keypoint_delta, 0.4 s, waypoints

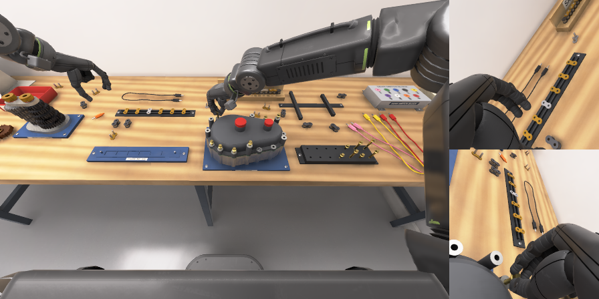R -21 358 425, 1 99 11, -81 -6 58, 1, tips 13 31 104, 20 45 105, 6 44 105, -8 36 47, -18 35 43. L -360 278 415, 1 100 0, -39 0 -92, 46, tips 13 -10 104, 20 -69 105, 5 -68 105, -8 -34 55, -18 -33 50. Base. Head 0 53. Camera 1349, 0 80 60, 100 0 0

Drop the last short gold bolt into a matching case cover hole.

R499500500506500496497499504t500497500i500503500m500502500r500500501l501499501 L500500500498500496501500504t500500500i500500500m500500500r500500500l500500500
